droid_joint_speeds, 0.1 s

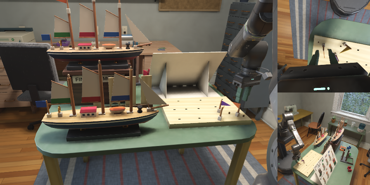R joints 25 59 65 0 56 145, 572 -316 118, 0 0 -100, -18 98 0, 31. Torso joints 511. Base. Camera -97 303 524, 88 -18 -44, -19 -98 2

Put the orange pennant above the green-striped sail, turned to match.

[0.00, 0.07, -0.01, 0.00, -0.06, 0.00, 0.71, 0.000, 0.000, 0.000, 0.00]
